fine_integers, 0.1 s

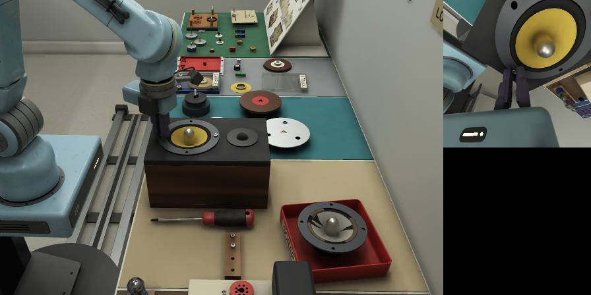R 423 -85 143, 0 -1 -100, 86 -50 1, 8. Base. Camera 570 -805 641, -3 80 -60, 100 4 -1
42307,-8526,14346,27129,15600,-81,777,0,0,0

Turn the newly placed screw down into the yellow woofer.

42204,-8538,14346,29923,9420,22,541,2,20,0
